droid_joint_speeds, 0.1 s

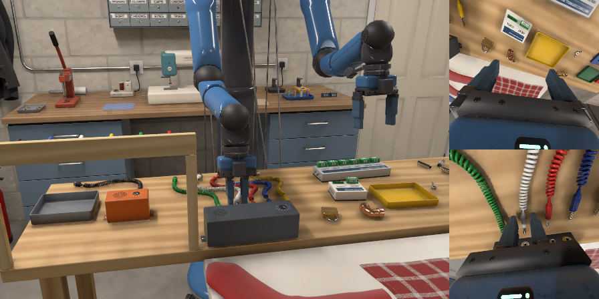R joints 5 17 71 -1 -77 4, 581 -262 28, 19 -3 -98, 15 99 0, 26. L joints -12 32 84 -2 -108 11, 628 109 226, 14 0 -99, 0 100 0, 94. Torso joints 845. Base. Camera 1419 -595 498, -89 31 -34, 33 94 0

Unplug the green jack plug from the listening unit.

[0.22, 0.07, 0.24, 0.09, -0.08, -0.22, 0.72, 0.00, 0.03, -0.07, 0.00, 0.03, 0.00, 0.00, 0.000, 0.000, 0.000, 0.00]
